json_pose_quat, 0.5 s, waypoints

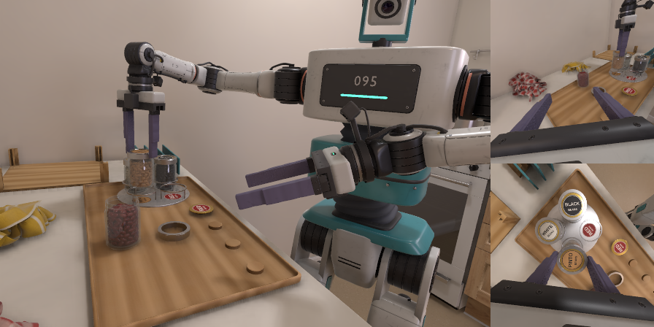R 350 -526 155, 1 0 -100, -23 97 -1, 72. L 436 -80 175, 47 -81 -34, -86 -50 0, 104. Base. Camera 854 227 348, -77 -59 -24, -62 79 6
{"right": {"position": [0.350, -0.526, 0.155], "rotation": [0.003, -0.116, 0.993, -0.002], "gripper": 0.072}, "left": {"position": [0.436, -0.080, 0.175], "rotation": [0.286, 0.710, -0.408, 0.497], "gripper": 0.104}, "base": [0.000, 0.000, 0.000]}

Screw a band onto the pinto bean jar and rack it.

{"right": {"position": [0.349, -0.527, 0.147], "gripper": 0.062}}
